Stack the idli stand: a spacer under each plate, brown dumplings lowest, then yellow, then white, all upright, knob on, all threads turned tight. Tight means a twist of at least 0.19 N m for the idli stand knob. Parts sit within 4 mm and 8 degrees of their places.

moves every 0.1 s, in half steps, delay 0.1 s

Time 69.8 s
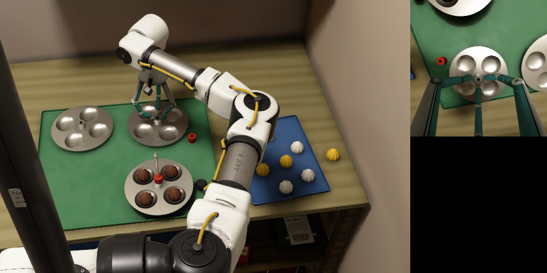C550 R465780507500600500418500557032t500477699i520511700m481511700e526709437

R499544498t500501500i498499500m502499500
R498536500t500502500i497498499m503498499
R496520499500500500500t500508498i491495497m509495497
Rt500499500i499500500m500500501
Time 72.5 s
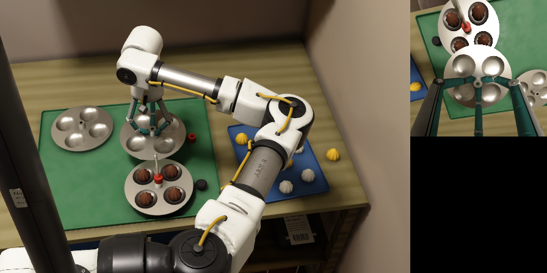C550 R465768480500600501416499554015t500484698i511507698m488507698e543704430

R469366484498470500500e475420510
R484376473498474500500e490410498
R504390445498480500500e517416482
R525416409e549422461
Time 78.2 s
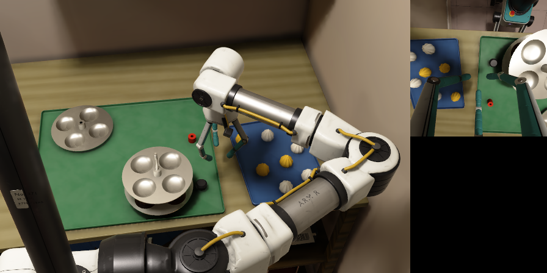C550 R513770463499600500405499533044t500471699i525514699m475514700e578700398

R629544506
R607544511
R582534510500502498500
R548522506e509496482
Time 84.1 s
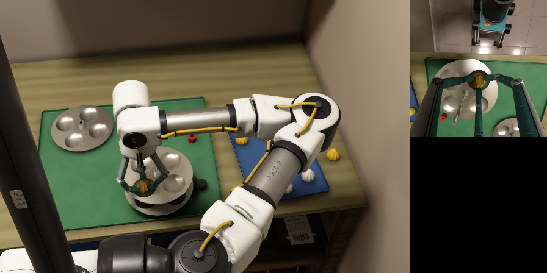C550 R463769436500600500406500534028t500480699i517510699m482510699e553697424

Ri501501500m499500500
R497496497t500498500i501501500m499501500
R499476498t500498500i502501499m498501499
R498452500t500501500i500500499m500500499e506470493
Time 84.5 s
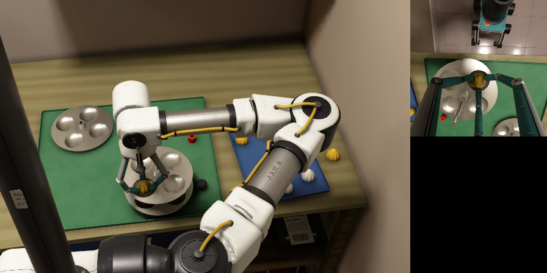C550 R463769436500600500406500534032t500477699i519511700m481511700e553697424

R502422500t500495500i505503500m495502500e509454490
R508398502t500494500i505503500m495503500e510442486
R521384505e522442477
R536382511500498500500i502501500m498501500e533446467
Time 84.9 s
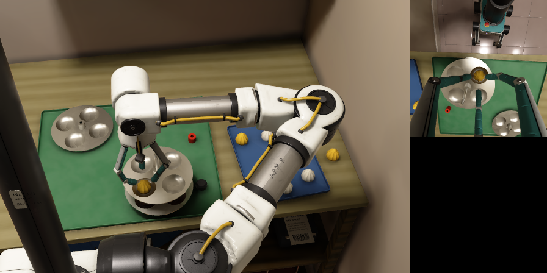C550 R464757436500600500406500534043t500472699i524514699m476514699e553691423

R559408519
R580444525500496500500
R597494531500494500500
R609530536
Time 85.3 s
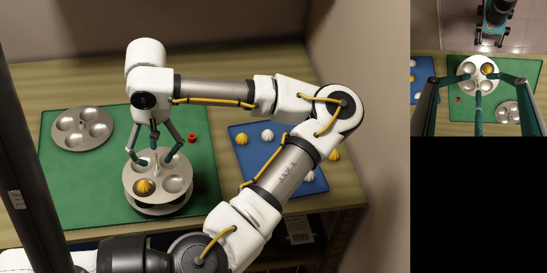C550 R473743440499600500405499532044t500471699i525514699m475514699e560684417

R612552539500494498500
R616560540500494498500
R616560540500492498500
R617556542e558530424
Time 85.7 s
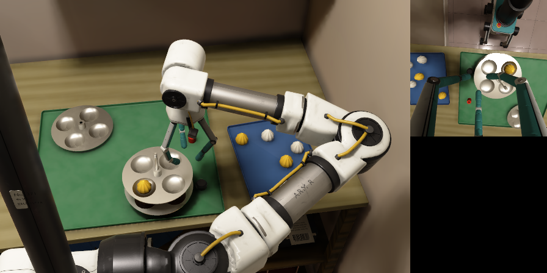C550 R490750445499600500404499529044t500471699i525514699m475514699e571691406

R619552543500494498500
R619550545500494498500
R621548545500492498500
R620544547502492499500
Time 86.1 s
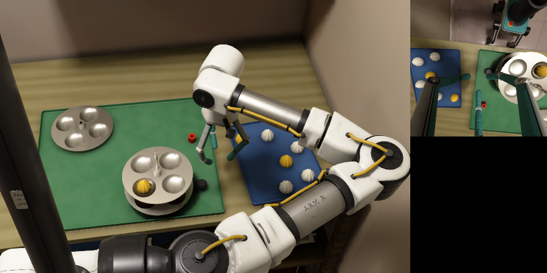C550 R511760454499600499403499525044t500471699i525514699m475514699e580696395

R623544546502494499500
R623544546502494499500
R621546545500494498500
R618548546500494498500
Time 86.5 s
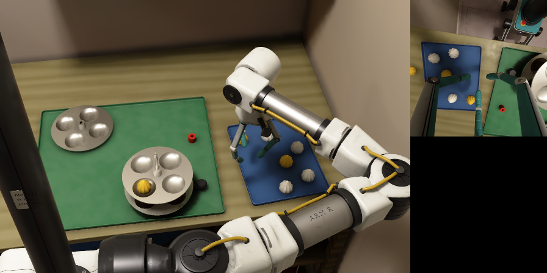C550 R531768462499600500402499521044t500471699i525514699m475514699e584699387

R616550546500494498500
R609550542
R593542534502496499500
R570532526502496499500e500504500
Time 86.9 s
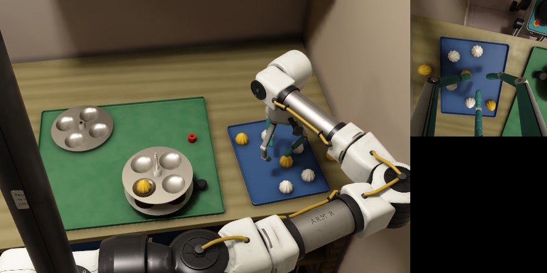C550 R550777469499600499402499518044t500471699i525514699m475514699e585702384

R542518515e500498500
hold
hold
hold
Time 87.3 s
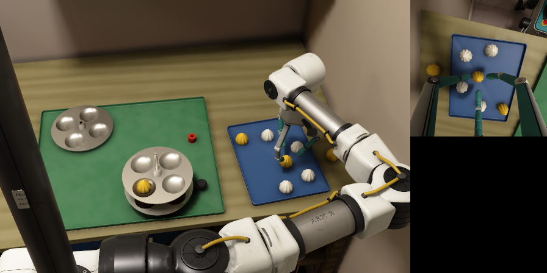C550 R558780472500600500401500517044t500471699i525514699m475514699e586702384

hold
R497514497
R499528498t500503500i498499500m502499500
R499542496i497499500
R500542498t500505499i493496499m507496499
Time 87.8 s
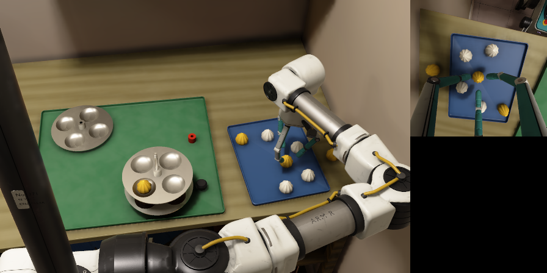C550 R558782472500600500401500517043t500472699i524514699m475514699e586702384

R499536496t500501500i501500500m500501500
R499524498t500504499i496497499m504498499
R497512497t500499501i502501501m499501501
hold
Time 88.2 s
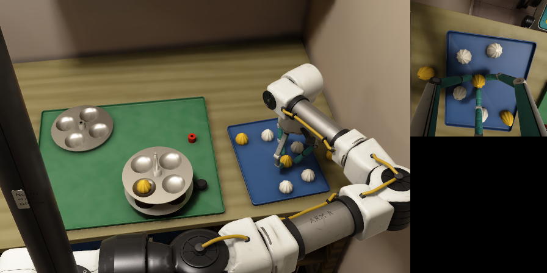C550 R558788472500600500401500517036t500476699i521512699m479512699e585704384

Rm498501501
R499498498t500503500i498499500m501499500
Rt500506500i496498500m504497500
Rt500506500i496498500
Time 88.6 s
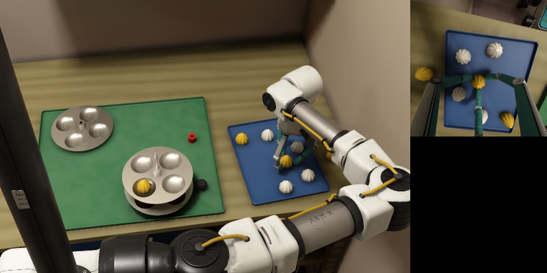C550 R558789472500600500401500517036t500476700i521512700m479513699e585704384

Rt500500499i496498500m499500500
Rt500504499i496498499m504497499
Rt500507498i493496498m508495498
Rt500506499i496497498m507496498
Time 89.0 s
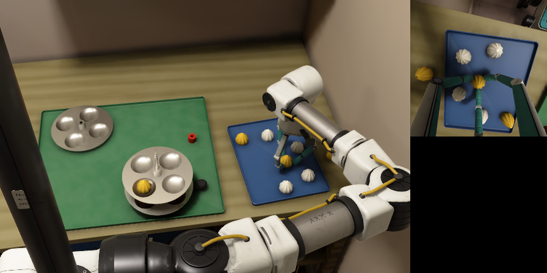C550 R558789472500600500401500517032t500478700i518511700m479512700e585704384

hold
hold
R490480498500498500500i495497499
R476462496500496500500
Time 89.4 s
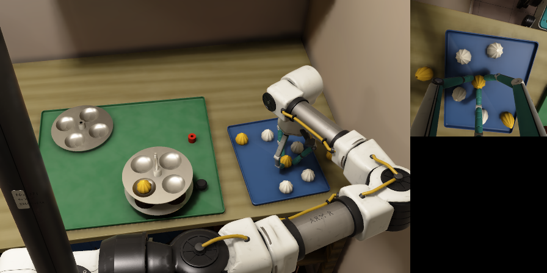C550 R558789472500600500401500517030t500479700i518511699m480512699e585704384

R450446495
R421442492500496500500
R393448489500496500500
R377456487500496500500e482490537
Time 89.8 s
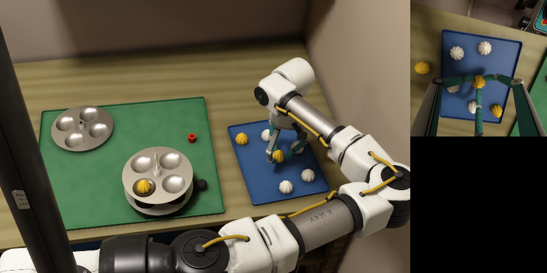C550 R550782471500600500401500515030t500480700i518510700m481512699e585703385

R367464489500496500500
R364466490
R363464494500496500500
R364462499500494500500
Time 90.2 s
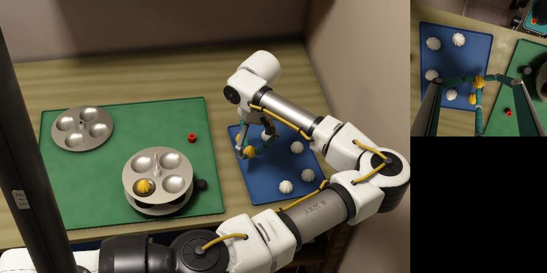C550 R529776470500600500401500513029t500480700i518510700m481512699e581702392

R365458503500492500500e451486572
R366454509500490502500
R366454507500490502500
R366454501500490502500
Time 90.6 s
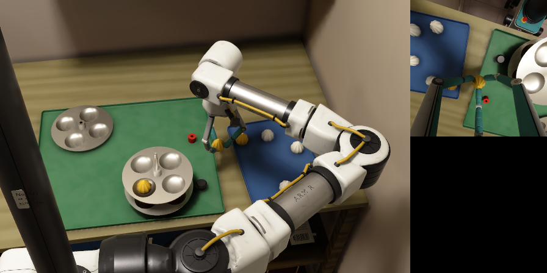C550 R507770471500600500400500508029t500480700i518510700m481511699e573700404

R368460485500492500500
R367464470500494500500e438480559
R372472453500496500500
R377480440
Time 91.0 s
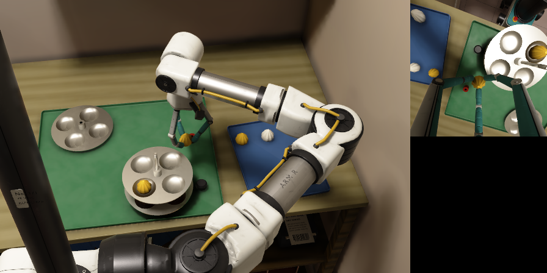C550 R488764470500600500400500504029t500480699i518510700m481511699e562697416

R385492432500498502500
R395500434500496502500
R412514441
R430526451500496500500
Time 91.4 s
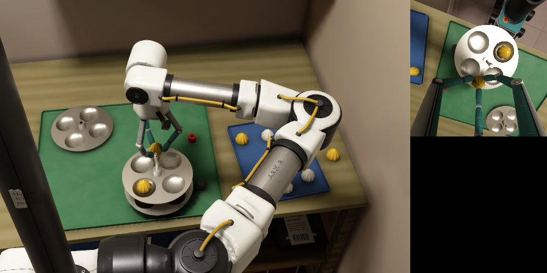C550 R469763460500600500400500503029t500480699i518510700m481511699e553696423

R455534468500496500500
R474534481
R488522491500496502500
hold
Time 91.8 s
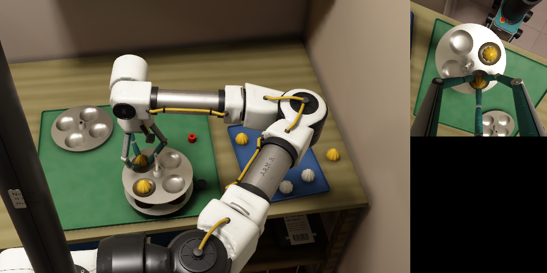C550 R460768454500600500400500500029t500480699i518510700m481511699e548698427

hold
R499500498500500500500
Rt500503499i495498498m504497499
hold
R499498498500500498500t500502499i498499499m502499499
